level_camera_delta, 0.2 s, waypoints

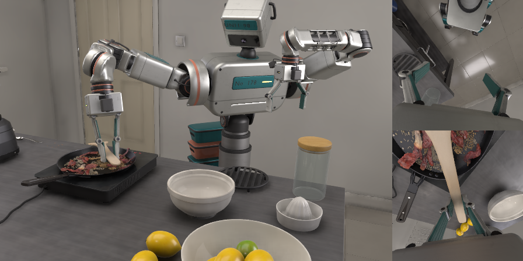R -245 391 1007, 12 96 -26, 91 0 42, 24. L 352 339 1382, 0 100 0, 92 0 40, 144. Camera 1387, 1 29 96, 100 -2 0

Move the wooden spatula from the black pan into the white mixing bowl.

R525497492500496499476 L500500500
